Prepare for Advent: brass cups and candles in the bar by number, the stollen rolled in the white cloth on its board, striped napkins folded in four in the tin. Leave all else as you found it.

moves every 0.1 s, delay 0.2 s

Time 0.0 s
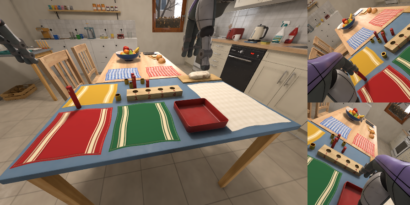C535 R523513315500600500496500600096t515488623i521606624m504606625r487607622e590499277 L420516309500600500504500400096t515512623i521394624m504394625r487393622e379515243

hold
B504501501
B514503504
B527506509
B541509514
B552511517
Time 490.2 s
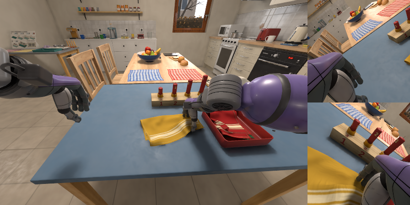C535 R537584333500600502496498600071t511497624i521586628m504581627r488587624e607537274 L449553308499600509505509401025t515473624i521433625m504433625r488433622e382524250

Ri500507499m500506500r500505499
Ri500507499m500506500r500505499
Ri500506499m500506500r499505499
Ri500504499m500506500r499505499
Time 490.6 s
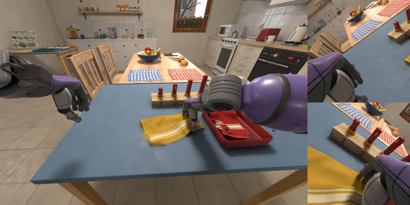C535 R537585333500600501496499600078t511497624i521593627m504586626r488594623e607537274 L449553308499600509505509401025t515473624i521433625m504433625r488433622e382524250

Rm500506500
Rm500506500
Rm500506500
Rm500506499
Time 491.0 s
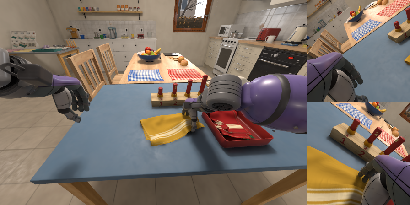C535 R537585333500600501496499600083t511497624i521598626m504592626r487599622e607537274 L449553308499600509505509401025t515473624i521433625m504433625r488433622e382524250

hold
R500500500t504503501i500497500m500498500r500497500
R500495500t504509500i500492500m500490500r500492500
R500490500t503512500i500488500m500488500r500488500
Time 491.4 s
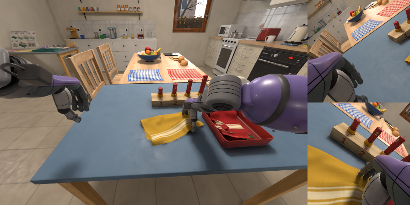C535 R537585333500600501496499600086t511497624i521598625m504598625r487599622e607537274 L449553308499600509505509401025t515473624i521433625m504433625r488433622e382524250

R500483501t501504500i500498500m500499500r500494500
R501478500t500506500i500496500m500498500r500493500
R505470499t501512500i500493500m500496500r500493500
R510467497t500503500i500496500m500495500r500497500
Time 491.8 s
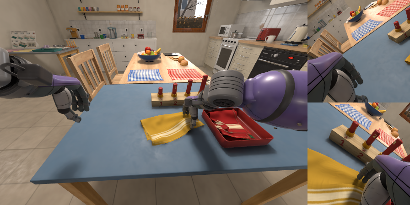C535 R537580333500600501496499600068t515506624i521590626m504590625r487589622e606535274 L449553308499600509505509401025t515473624i521433625m504433625r488433622e382524250

R517466496t500501500m500499500
R520471496t500495500i500501500m500499500
R515482498i500499500
R506493499t500498500i500499500
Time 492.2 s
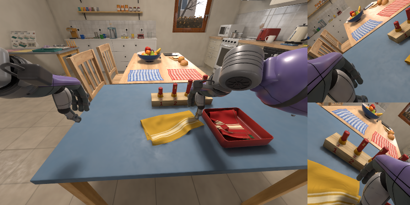C535 R542567331500600501496499600059t515512625i521585626m504586625r487585622e610530270 L449553308499600509505509401025t515473624i521433625m504433625r488433622e382524250

hold
hold
R498500500500502500500t500494500i500506500m500506500r500506500
R496500501500505500500
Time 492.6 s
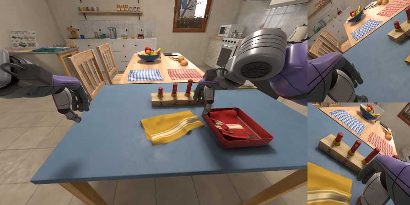C535 R544564331500600501496499600060t515509625i521584626m504585625r487585622e611530268 L449553308499600509505509401025t515473624i521433625m504433625r488433622e382524250

R494500501500508500500e493494508
R492499501500510500500
R490499500500513500500
R488500501500515500500
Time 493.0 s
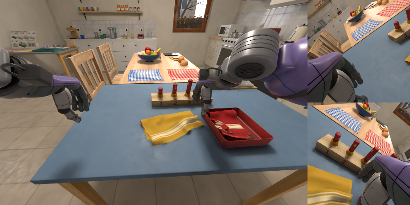C535 R542564331500600501506499600071t515504625i521590626m504590625r487591622e608528272 L449553308499600509505509401025t515473624i521433625m504433625r488433622e382523250

R488500501500516500500
R487499501500516500500
R488499501500516500500
R487499501500516500500
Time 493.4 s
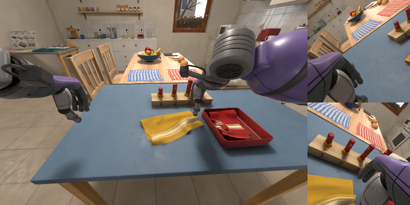C535 R537564331500600501527499596071t515504625i521590626m504590625r487591622e601527279 L449553308499600509505509401025t515473624i521433625m504433625r488433622e382524250

R488500501500516500500e477488515
R488501500500516500500e477483513
R489500500500516500500e477481510
R489501500500516500500e478482509
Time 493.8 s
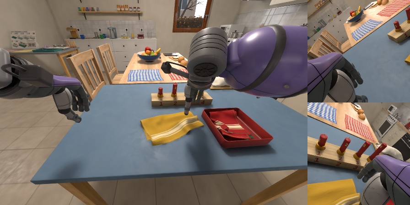C535 R532564332500600501549499587071t515504625i521590626m504590625r487591622e592522285 L449553308499600509505509401025t515473624i521433625m504433625r488433622e382524250

R490501501500516500500e478483508
R490503501500516500500e477486508
R489503501499516500500e477486507
R488504501500516500500e475487507
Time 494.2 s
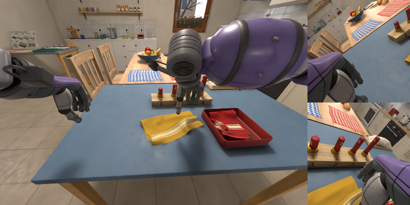C535 R528565332500600501568499574071t515504625i521590626m504590625r487591622e582516289 L449554308499600509505509400025t515473624i521433625m504433625r488433622e382524250

R487508501500516500500e474493508
R487511501500516500500e473495508
R489512501500516500500e475494506
R491513500500515500500e476492504
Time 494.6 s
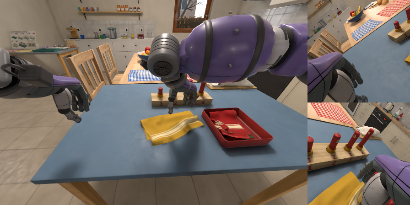C535 R523567333500600501583500556071t515504625i521590626m504590625r487591622e572512292 L449553308499600509505509400025t515473624i521433625m504433625r488433622e382524250

R493516500500515500500e478496504
R494517501500513500500e484504505
R495521501500508500500e487509506
R497524500
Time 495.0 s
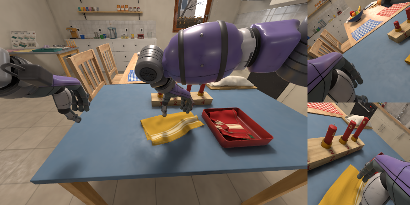C535 R520573333501600501593499537071t515504625i521590626m504590625r487591622e563510294 L449553308499600509505509401025t515473624i521433625m504433625r488433622e382524250

R498521500
R499517500
R500512500
R500510500
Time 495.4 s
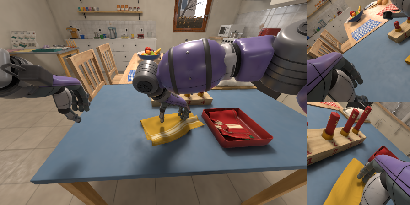C535 R519582333501600500594499535071t515504625i521590626m504590625r487591622e561515296 L449553308499600509505509401025t515473624i521433625m504433625r488433622e382524250

R500508500
R500506500
R500503500
hold
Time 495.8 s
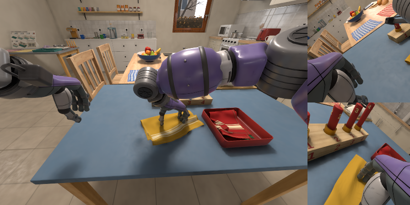C535 R519585333501600501594499535072t515504624i521590626m504590625r487591622e561517296 L449553308499600509505509401025t515473624i521433625m504433625r488433622e382524250

R500502500
hold
Rt500503500i500498500m500497500r500497500
Rt500508500i500493500m500492500r500492500
Rt500512500i500489500m500488500r500488500
Rt500507500i500494500m500493500r500496500
Rt500507500m500499500r500496500
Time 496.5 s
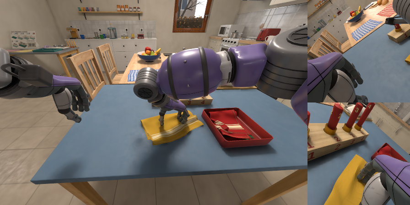C535 R519585333500600501594499535061t515508624i521584626m504584625r487583622e561517296 L449553308499600509505509401025t515473624i521433625m504433625r488433622e382524250

Rt501512499i500496499m500498499r500496500
Rt501516498i500493499m500496499
Rt501515498i500493499m500495499r500496500
Rt501512499i500493500m500494500r500495500
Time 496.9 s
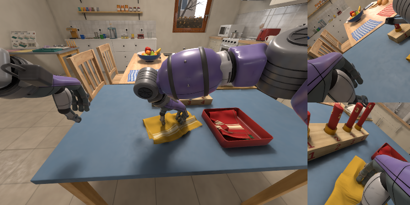C535 R519585333500600501594500535045t515518624i521577625m504579624r487578622e561517296 L449553308499600509505509401025t515473624i521433625m504433625r488433622e382524250

Rt500506500r500494500
Rt500501500m500496500r500495500
Rt499498501m500497501r500495500
Rm500497501r500496500
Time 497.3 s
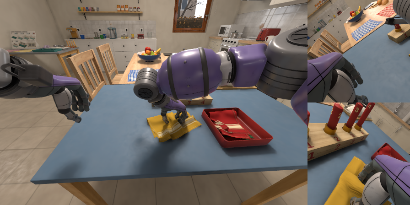C535 R519585333501600501594499535029t516528623i521572625m504574624r487572622e561517296 L449553308499600509505509401025t515473624i521433625m504433625r488433622e382524250

Rt499497501r500496500
Ri500499500m500498500r500497500
hold
Rt500497501
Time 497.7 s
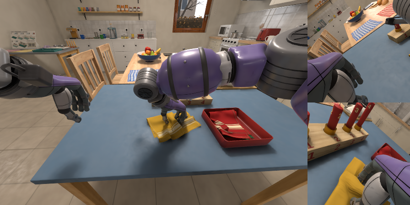C535 R519585333501600501594499535028t515527623i521571625m504571625r487566622e561517296 L449553308499600509505509401025t515473624i521433625m504433625r488433622e382524250

Rr500499500
Rt500502500i500497500m500498500
Rt500508498i500494499m500496499
Rt501511497i500492499m500495499r500499500
Rt501510498i500493499m500495499r500498500
hold
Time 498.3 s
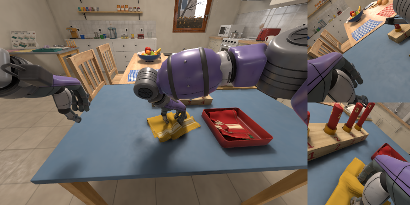C535 R519585333501600501594499535018t516533622i521565624m504567624r487565622e561517296 L449553308499600509505509401025t515473624i521433625m504433625r488433622e382524250

Rt500504499i500496499m500497500r500497500
Rt500501500i500498500r500497500
Rt499498501i500500501r500497500
Rt499495502i500502501m500500501
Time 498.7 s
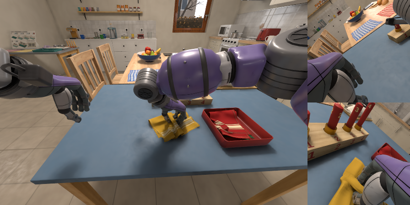C535 R519585333501600501594499535008t516539621i521560624m504563624r487562622e561517296 L449553308499600509505509401025t515473624i521433625m504433625r488433622e382524250

Rt499495502m500500501r500498500
hold
Rt500497501
Rt500497501r500499500
R500500500t500501500i500499500m500498500
